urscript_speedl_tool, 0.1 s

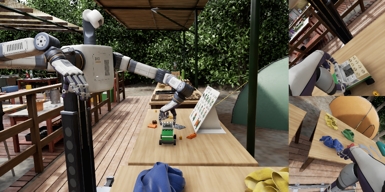R -259 112 803, 0 100 0, 88 0 -47, 96, tips 15 -12 123, 21 106 124, 4 106 125, -13 107 122, -28 104 102. L 119 351 1234, 0 100 0, 99 0 -15, 40, tips 15 -9 124, 15 -81 125, 6 -45 63, -10 -43 56, -22 -42 51. Base. Camera 468, -1 15 99, 100 4 0

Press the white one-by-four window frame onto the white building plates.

speedl(in_tool([0.000, 0.000, 0.000, 0.00, 0.00, 0.00]), a=5) # right
rq_move(0) # right
set_thumb([0.000, 0.000, 0.000]) # right
set_index([0.000, 0.000, 0.000]) # right
set_middle([0.000, 0.000, 0.000]) # right
set_ring([0.000, 0.000, 0.000]) # right
set_little([0.000, 0.000, 0.000]) # right
speedl(in_tool([0.005, -0.001, 0.010, 0.00, 0.00, 0.00]), a=5) # left
rq_move(190) # left
set_thumb([0.000, 0.000, 0.000]) # left
set_index([0.000, 0.000, 0.000]) # left
set_middle([0.000, 0.000, 0.000]) # left
set_ring([0.000, 0.000, 0.000]) # left
set_little([0.000, 0.000, 0.000]) # left
set_base([0.000, 0.000, 0.00])
